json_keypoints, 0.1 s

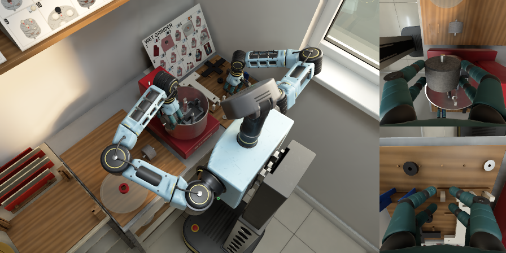R 336 -416 93, 0 0 -100, 9 100 0, 22, tips 19 -19 132, 19 19 131, -19 19 131, -19 -19 131. L 380 19 299, -1 1 -100, 100 -9 -1, 62, tips 19 39 131, 19 -39 131, -19 -39 131, -19 39 131. Base. Camera -91 482 1311, 32 -41 -85, -78 -63 1
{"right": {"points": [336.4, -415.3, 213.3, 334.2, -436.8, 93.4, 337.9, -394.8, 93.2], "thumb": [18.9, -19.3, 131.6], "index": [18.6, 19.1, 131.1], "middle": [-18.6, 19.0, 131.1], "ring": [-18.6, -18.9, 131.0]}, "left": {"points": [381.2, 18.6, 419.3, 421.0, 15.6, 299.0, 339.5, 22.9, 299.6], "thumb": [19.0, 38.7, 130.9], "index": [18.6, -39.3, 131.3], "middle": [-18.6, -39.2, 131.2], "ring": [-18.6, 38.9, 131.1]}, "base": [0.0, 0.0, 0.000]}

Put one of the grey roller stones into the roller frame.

{"right": {"points": [336.7, -415.9, 212.8, 334.5, -437.4, 92.9, 338.3, -395.1, 92.7], "index": [18.6, 19.3, 131.0], "middle": [-18.6, 19.2, 131.0], "ring": [-18.6, -19.1, 131.0]}, "left": {"points": [404.5, -38.3, 402.4, 437.5, -41.2, 282.4, 371.2, -35.4, 282.5], "thumb": [19.0, 27.4, 129.8], "index": [18.6, -21.7, 129.3], "middle": [-18.6, -21.1, 129.1], "ring": [-18.6, 22.2, 129.1]}}
